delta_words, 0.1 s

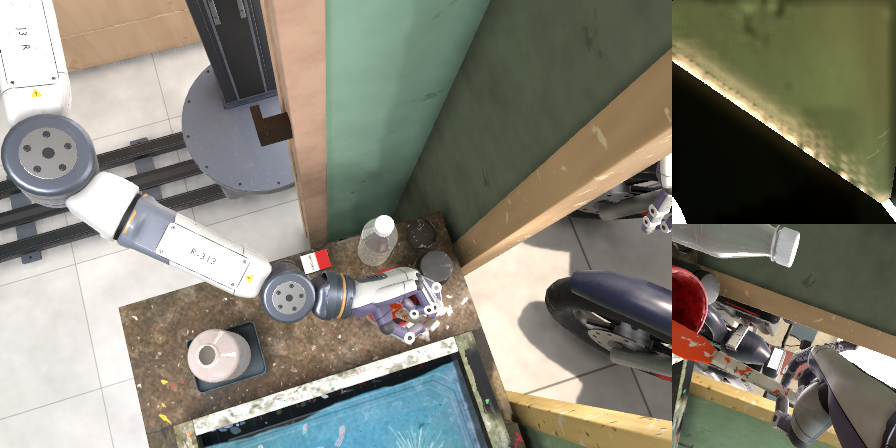R 148 820 43, 70 35 -62, 68 -7 73, 4, tips 18 33 106, 21 59 108, 6 45 63, -10 43 56, -22 42 51. L 388 683 216, 0 100 0, -30 0 96, 96, tips 15 12 123, 21 -106 124, 4 -106 125, -13 -107 122, -28 -104 102. Camera 1092, 1 97 23, 100 -1 0

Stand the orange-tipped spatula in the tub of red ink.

R left 1 down 30 away 1 tipaway 1 tipleft 2 close 4t501510496i500488493m500500500r500500500l501499501 L right 0
